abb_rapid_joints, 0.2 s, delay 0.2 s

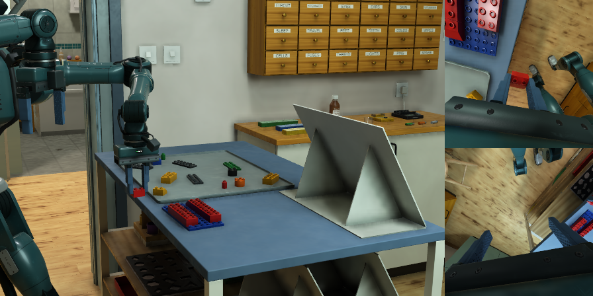R joints 118 51 -94 117 -66 98 -113, 366 -195 287, 0 0 -100, 0 100 0, 110. L joints 90 35 -105 105 -94 75 25, 429 124 61, 1 0 -100, -72 -69 0, 30. Torso joints 433. Base. Camera 1091 -1273 503, -28 94 -21, 96 29 0
T_ROB_R: MoveAbsJ [117.7,51.5,-93.6,117.2,-66.3,98.1,-113.1], vmax, fine, tool0;
T_ROB_R: g_MoveTo 110.0;
T_ROB_L: MoveAbsJ [90.2,35.2,-105.0,105.3,-94.1,75.4,24.6], vmax, fine, tool0;
T_ROB_L: g_MoveTo 30.4;
Set_torso [433.0];
Set_base [0.0,0.0,0.0];

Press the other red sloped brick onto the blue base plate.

T_ROB_R: MoveAbsJ [117.9,51.8,-93.4,117.6,-66.2,98.1,-112.9], vmax, fine, tool0;
T_ROB_L: MoveAbsJ [90.3,35.3,-105.0,105.7,-94.2,75.5,25.0], vmax, fine, tool0;
T_ROB_L: g_MoveTo 21.3;
Set_base [70.7,19.1,-1.6];
